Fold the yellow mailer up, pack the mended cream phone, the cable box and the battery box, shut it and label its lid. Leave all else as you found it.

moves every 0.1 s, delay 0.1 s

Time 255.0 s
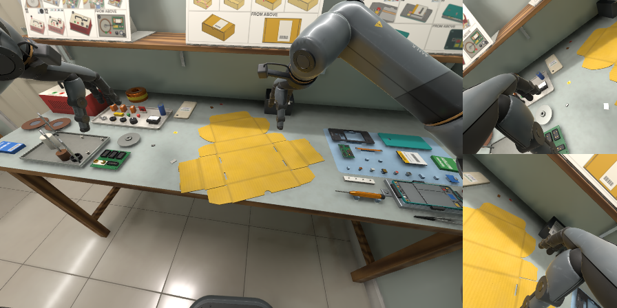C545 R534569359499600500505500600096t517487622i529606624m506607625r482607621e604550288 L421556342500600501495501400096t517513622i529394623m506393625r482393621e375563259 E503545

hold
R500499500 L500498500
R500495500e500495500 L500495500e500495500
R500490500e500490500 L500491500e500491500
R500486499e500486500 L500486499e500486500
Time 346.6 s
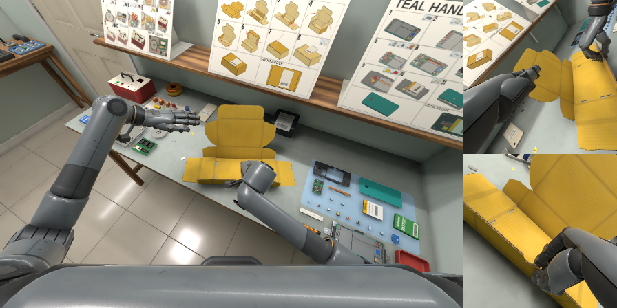C555 R514655327500600493495507600000t517539623i524553625m506552623r487549621e579620243 L447622359519597513411522460028t558397574i533357596m506347601r478356597e399604262 E500554

R500514499t506536480i498478488r500495497
R500515499
hold
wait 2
R501515500
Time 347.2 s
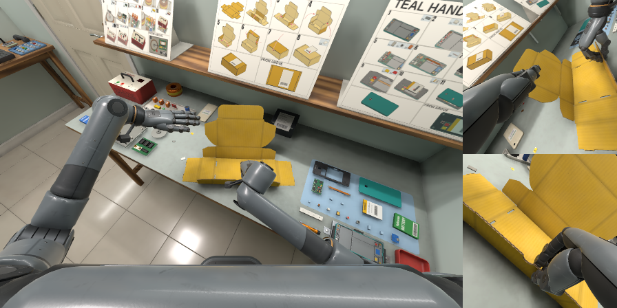C555 R514655327500600493495507600000t516539623i524553624m506551623r487549620e579620243 L447622359519597513411522460028t558397574i533357596m506347601r478356597e399604263 E500554

R501515502
R501515502
hold
hold
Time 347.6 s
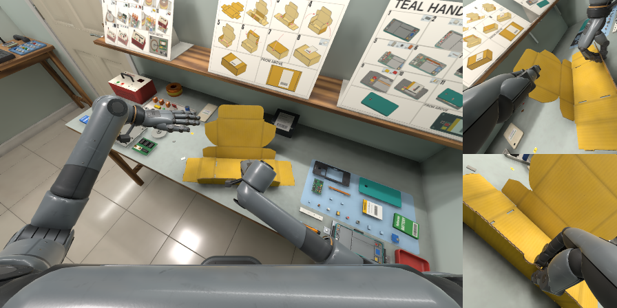C555 R514655328500600493495507600000t516538623i524552624m506551622r487548620e578620244 L447622359519597513411522460028t558397574i533357596m506347601r478356597e399604263 E500554

hold
Lt500500501i500501501m500501502
Lt500505507i499509509m500521516r501509509
Lt496512513i498517516m500578521r505554524
Lt488518517i497524519m500607485r509597501
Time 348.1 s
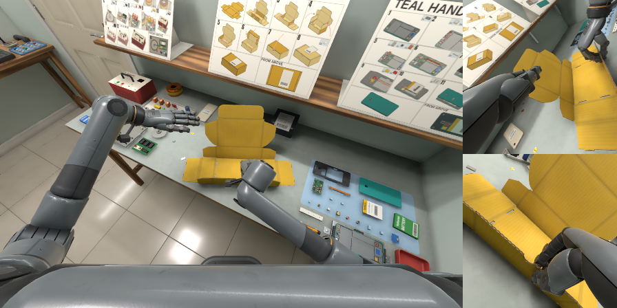C555 R514655328500600493495507600000t516538623i524552624m506551622r487548620e578620244 L447622359519597513411522460022t558399578i533362602m506359613r479361603e399604263 E500554

Lt479520514i498519513m500585447r508593458
Lt481515509i499513507m500539443r504554442
Lt489508503i499510504
Lt497504501m500500491
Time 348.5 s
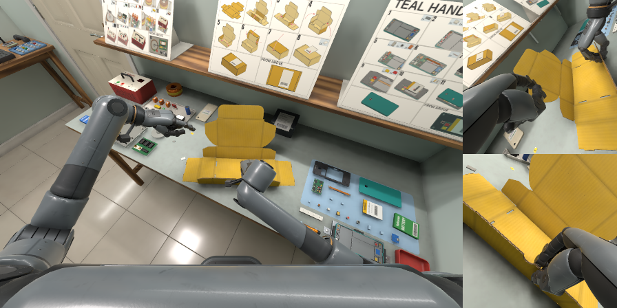C555 R514655328500600493495507600000t516538623i524552624m506551622r487548620e578620244 L447622359519597513411522460000t538420594i530385618m506460570r487463569e399604263 E500554

Lt498501500r500500494
L499513507t499501501r500499496
L496533514498500499500t499501500
R500516500 L494547519
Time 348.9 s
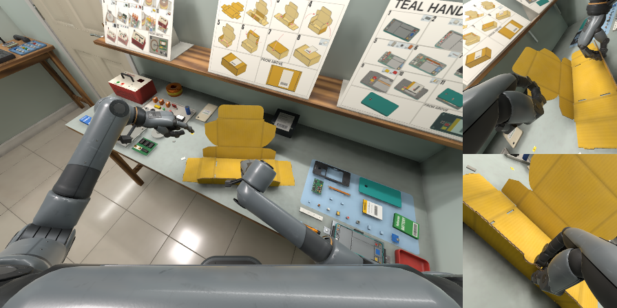C555 R514655328500600493495507600000t516538623i524552624m506551622r487548620e578620244 L447626361519597512411522460000t535422595i530390620m506459565r487463560e400604263 E500554

L493551520498499499500
L504544521498503499500
L523531524500509498500
L531527523501510498500
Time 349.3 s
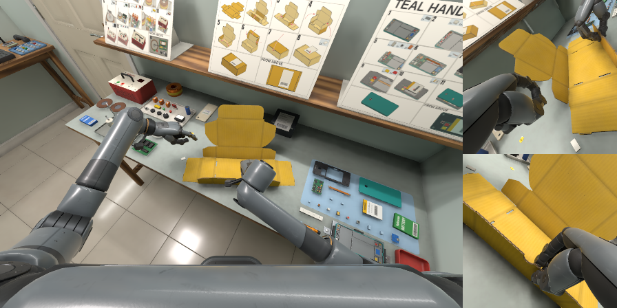C555 R515656329500600493495507600000t516538623i524552624m506551622r487548620e578620244 L448645369522597508410523463000t535423594i530390620m506459565r487462560e406605270 E500554

L527535515501507499500
Rr500497499 L516539504501504500500
L507536494
L501522485500499500500
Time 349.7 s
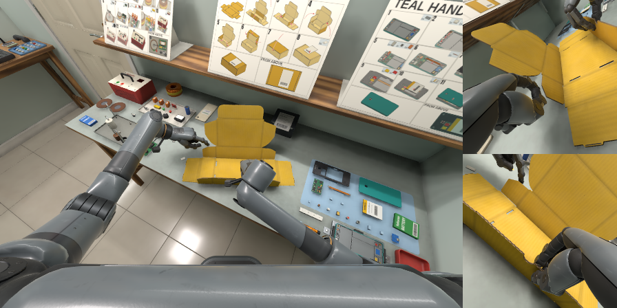C555 R514656328500600493495507600000t516538623i524552624m506551622r487548620e578620244 L457660372524597507408526472000t535423594i530390620m506459565r487462560e416605279 E500554

L499503476500496500500
L501493471500492500500i500501501
L508491471500487500500
L514492474500484500500
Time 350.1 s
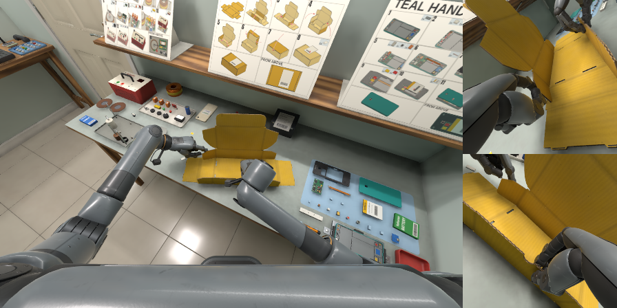C555 R514656328500600493495507600000t516538623i524552624m506551622r487548620e578620244 L458660361523597510411525463000t535423594i529390621m506459565r487462560e412611267 E500554

L519494477500483500500
L523496482500482499500i500498499
L526498487500482499500
L528500495500485500500i500496499
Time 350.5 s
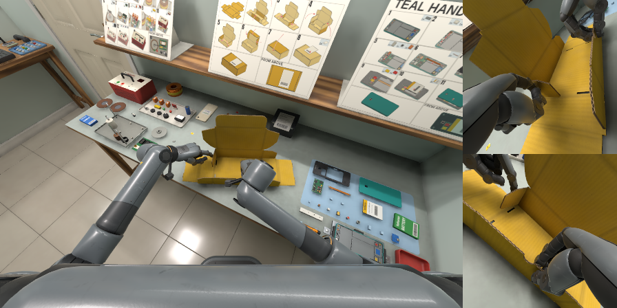C555 R515656328500600493495507600000t516538623i524552624m506551622r487549620e578620244 L466658352520597516424526441000t535423594i529393622m506459565r487462560e413617248 E500554

L531503504500491500500i500496499
L528507510500496500500i500497499
L519508514i500497499
L510507512i500497498
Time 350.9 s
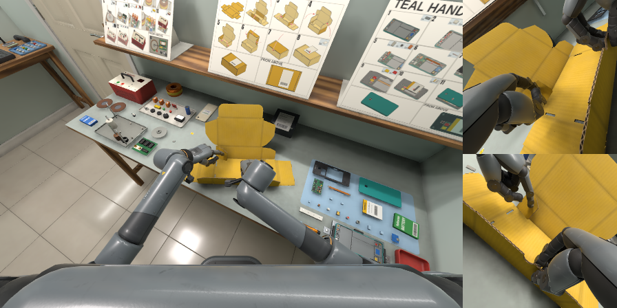C555 R514656329500600493495507600000t516538623i524552624m506551622r487549620e578620244 L477659353518597519432526432000t535423594i530390621m506459565r487462560e423621244 E500554

L504504507
Li500499499
hold
L498501502499502500500i500501500
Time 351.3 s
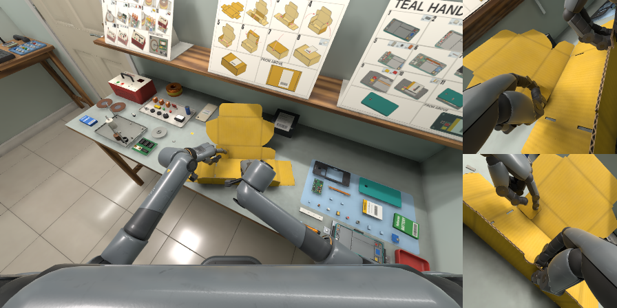C555 R514656328500600493495507600000t516538623i524552624m506551622r487549620e578620244 L479660354518597519432526432000t535423594i530388619m506459565r487462560e425622247 E500554

L495500501499505500500i500501501
L490495499500508500500e487495504
L486488498500509500500i500501501
L484480494499508500500i500501501
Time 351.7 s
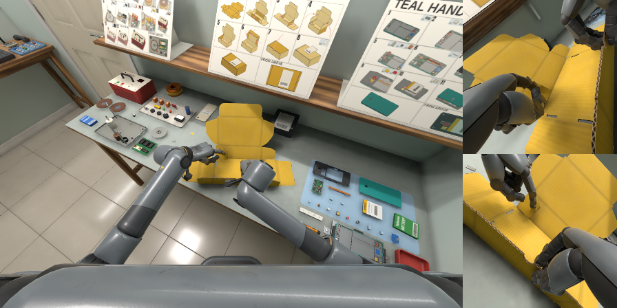C555 R514656328500600493495507600000t516538623i524552624m506551622r487549620e578621244 L476658353520597517426526438000t535423594i530389620m506459565r487462560e422620248 E500554

L483473490499506500500i500501500
L487477491499504499500
L494490496
hold
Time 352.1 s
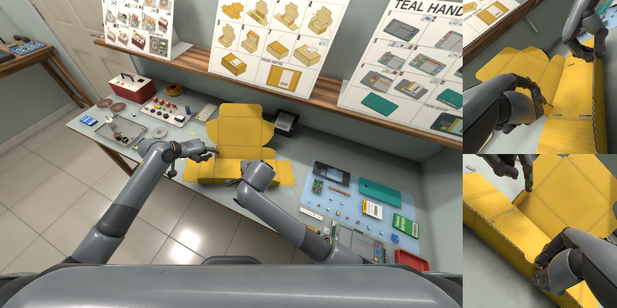C555 R514656329500600493495507600000t516538623i524552624m506551622r487549620e578620244 L471648349521597515421526444000t535423594i530390621m506459565r487462560e414617247 E500554

hold
hold
L487502484500506500500
L475503465500513500500
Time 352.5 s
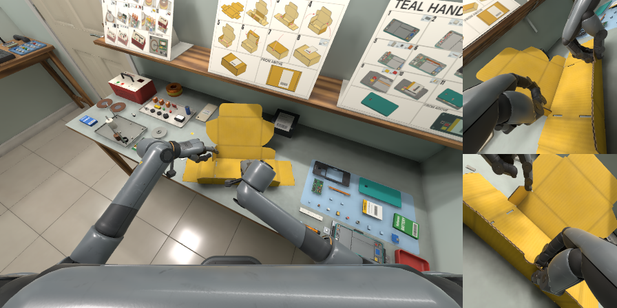C555 R514656328500600493495507600000t516538623i524552624m506551622r487549620e578620244 L470648348522597515420526445000t535423594i530390620m506459565r487462560e413617247 E500554

L470503458500515500500e474487470
L470504459499515500500e478487472
L475509464499514500500e483488476
L482516472499512500500
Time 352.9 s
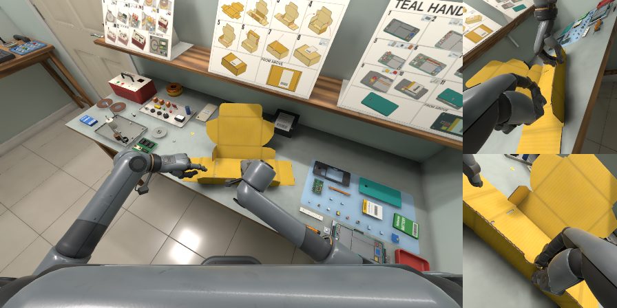C555 R514655329500600493495507600000t516538623i524552624m506551622r487549620e578620244 L457649329523597511410526464000t535423594i530390620m506459565r487462560e403612235 E500554

L493524491
L502527510
L505518526499501500500
L504507534
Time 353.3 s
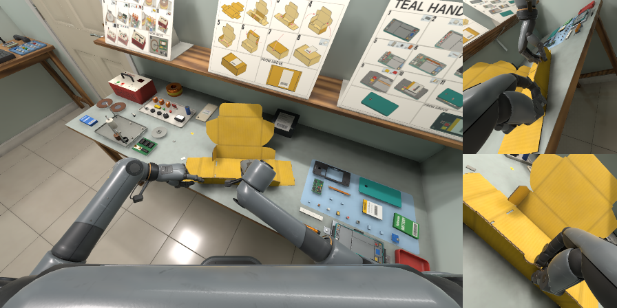C555 R514656329500600493495507600000t516538623i524552624m506551622r487549620e578620244 L455658327525597508408526471000t535423594i530390620m506459565r487462560e401611233 E500554

L511502534
L522501527
L530500516
L534500504
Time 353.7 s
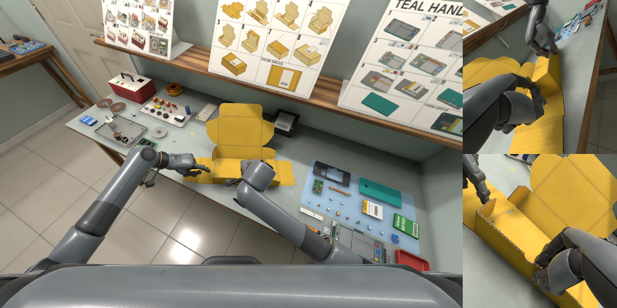C555 R514655328500600493495507600000t516538623i524552624m506551622r487549620e578620244 L462659339525597507407526472000t535423594i529391621m506459565r487462560e405613246 E500554

L532501490
L526500482i500498499
L515501487
L505501496i500498499
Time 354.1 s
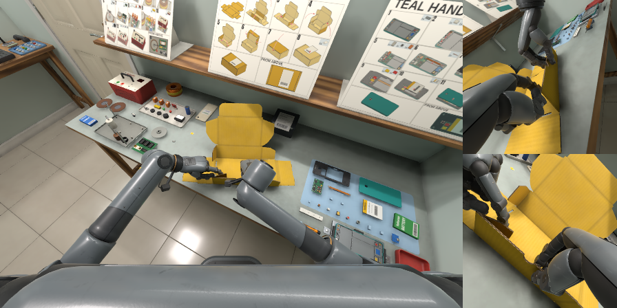C555 R514656328500600493495507600000t516538623i524552624m506550622r487548620e578620244 L474658334524597508408525471000t535423594i529390620m506459565r487462560e409615245 E500554

Li500499500
R501515501 L502503501
Lt501499500i500501501
L500501502
L494494509i500501500
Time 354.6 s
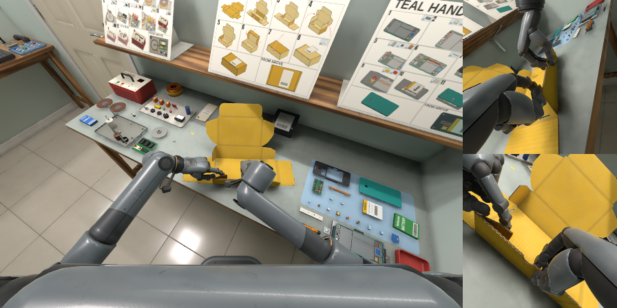C555 R514656328500600493495507600000t516537623i524551623m506550622r487548620e578620244 L475658334525597508408526471000t535423594i530389620m506459565r487462560e409616244 E500554

L486485516
L481478515498498500500
L480475511496495499500
L476482509494491499500
